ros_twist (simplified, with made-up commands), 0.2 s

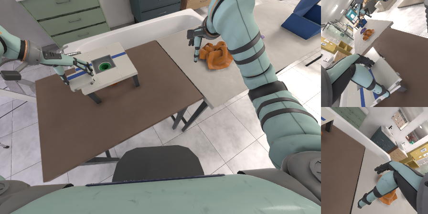R 541 -168 1009, 0 0 -100, 100 0 0, 81, tips 13 -10 103, 18 89 104, 3 90 105. L 451 289 979, -1 0 -100, -49 87 1, 77, tips 13 6 105, 18 -83 106, 3 -83 105. Base. Camera 149 -3 1308, 43 -4 -90, -6 -100 1

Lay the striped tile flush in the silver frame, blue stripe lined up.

right_twist: {linear: {x: 0.000, y: 0.000, z: 0.000}, angular: {x: 0.00, y: 0.00, z: 0.00}}
right_gripper: {position: 0.081}
right_thumb: {thumb_x: 0.000, thumb_y: 0.000, thumb_z: 0.000}
right_index: {index_x: 0.000, index_y: 0.000, index_z: 0.000}
right_middle: {middle_x: 0.000, middle_y: 0.000, middle_z: 0.000}
left_twist: {linear: {x: 0.217, y: -0.064, z: -0.003}, angular: {x: -0.01, y: -0.03, z: -0.12}}
left_gripper: {position: 0.062}
left_thumb: {thumb_x: 0.000, thumb_y: 0.000, thumb_z: 0.000}
left_index: {index_x: 0.000, index_y: 0.000, index_z: 0.000}
left_middle: {middle_x: 0.000, middle_y: 0.000, middle_z: 0.000}
cmd_vel: {linear: {x: 0.000, y: 0.000}, angular: {z: 0.00}}
